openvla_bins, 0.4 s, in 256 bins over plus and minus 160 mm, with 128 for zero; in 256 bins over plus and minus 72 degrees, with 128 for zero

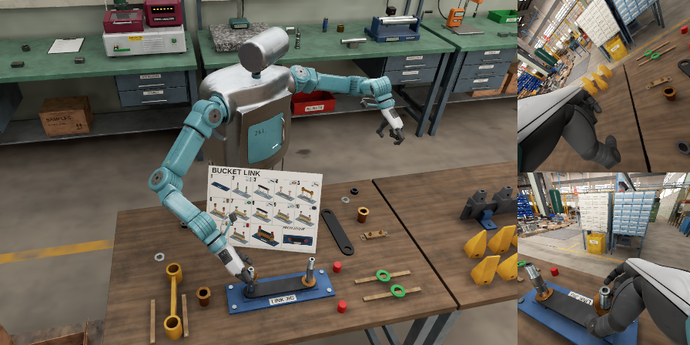R -18 317 1198, 60 51 61, 25 61 -75, 45, tips 15 6 120, 15 88 121, 6 44 77. L 527 -127 1540, -2 79 62, -61 -50 62, 33, tips 15 -14 109, 15 -80 110, 7 -44 74. Base. Camera 1118, 2 -79 -62

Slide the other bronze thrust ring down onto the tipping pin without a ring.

128 129 129 129 131 124 108 128 131 125 128 125 125 128 128 127 128 128 128 128 128 128 87 128 128 128 128 128 128 128 128 128 128 128 128
